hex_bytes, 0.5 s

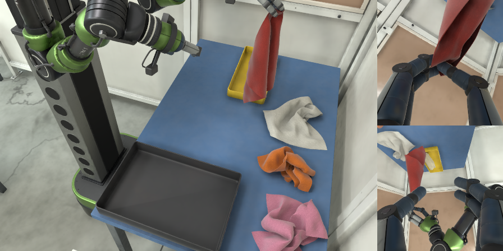R -16 442 634, 32 71 63, -90 3 44, 45, tips 0 -32 146, 12 31 147, -12 31 147. L 248 430 810, 73 62 -29, 7 35 93, 0, tips 0 4 142, 12 -6 145, -12 -6 145. Base. Camera 892, 0 75 66, 100 0 0

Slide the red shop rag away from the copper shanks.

800800800800800800A4F800800800800800800800800800800800800800800800FFF800800800800800800800800800800800800
